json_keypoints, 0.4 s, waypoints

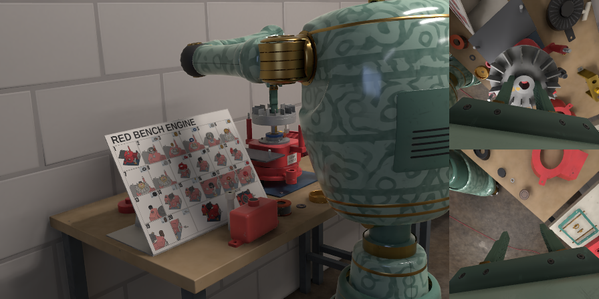R 468 -405 1110, 0 0 -100, 100 -10 0, 64. L 478 105 1003, 1 -1 -100, 96 -29 1, 40. Base. Camera -992 683 1263, 94 -26 -24, -28 -96 -5
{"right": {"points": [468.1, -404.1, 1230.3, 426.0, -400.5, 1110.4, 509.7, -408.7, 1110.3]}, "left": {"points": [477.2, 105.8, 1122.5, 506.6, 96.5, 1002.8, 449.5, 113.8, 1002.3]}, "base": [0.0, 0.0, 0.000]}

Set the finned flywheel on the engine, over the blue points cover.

{"right": {"points": [467.3, -403.9, 1230.8, 425.4, -400.3, 1110.8, 509.1, -408.5, 1110.8]}, "left": {"points": [476.8, 105.2, 1118.3, 486.6, 102.4, 998.4, 467.3, 108.4, 998.3]}}
